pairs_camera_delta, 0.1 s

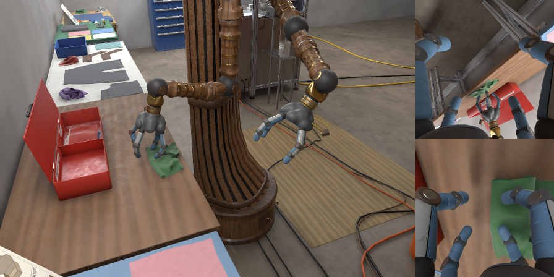R -265 50 1321, -24 88 40, 89 37 -28, 85, tips 0 -52 179, 52 1 179, 1 53 179, -52 0 179. L 248 27 1135, -54 79 29, 28 50 -82, 160, tips 0 89 179, 90 0 179, 0 -90 179, -90 0 179. Base. Camera 1599, -3 -86 -51

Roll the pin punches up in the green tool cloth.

R: position x=-2 y=+4 z=+3 rotation rx=+0.0 ry=-0.3 rz=+0.9 grip=+3 thumb thumb_x=+0 thumb_y=+0 thumb_z=+0 index index_x=+2 index_y=+0 index_z=+1 middle middle_x=-2 middle_y=+2 middle_z=+1 ring ring_x=+0 ring_y=+0 ring_z=+0 | L: position x=+0 y=+0 z=+0 grip=-1 thumb thumb_x=+0 thumb_y=+0 thumb_z=+0 index index_x=+1 index_y=+0 index_z=-1 middle middle_x=+0 middle_y=+0 middle_z=+0 ring ring_x=+0 ring_y=+0 ring_z=-1 | base forward=+0 left=+0 turn_left=+0.0
